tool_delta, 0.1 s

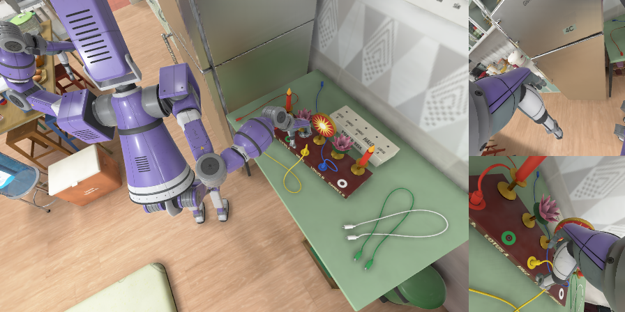R 145 814 526, 21 92 -34, 75 7 66, 44, tips 15 7 120, 15 87 121, 6 44 74, -10 40 66. L -712 495 771, 0 100 0, -51 0 -86, 96, tips 15 12 123, 21 -106 124, 4 -106 125, -13 -107 122. Base. Camera 924, -14 85 50, 99 17 0

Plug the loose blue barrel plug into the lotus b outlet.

R500499498500502501501t500500500m500500500r500500500 L500500500 B500500500
